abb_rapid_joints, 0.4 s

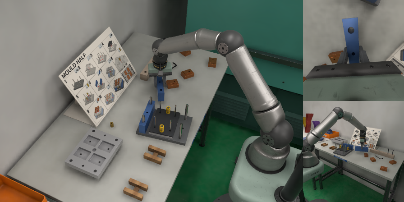R joints 23 42 9 82 -7 57 -134, 611 -185 930, 0 0 -100, 86 51 0, 30. Torso joints 509. Base. Camera 146 870 1991, 30 -63 -72, -90 -43 0
MoveAbsJ [23.5,41.5,8.7,82.3,-7.2,56.7,-133.8], vmax, fine, tool0;
g_MoveTo 29.9;
Set_torso [509.3];
Set_base [0.0,0.0,0.0];

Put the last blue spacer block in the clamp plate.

MoveAbsJ [21.1,29.2,7.4,87.9,-4.3,63.1,-129.2], vmax, fine, tool0;
g_MoveTo 19.4;
Set_base [0.0,0.1,0.0];
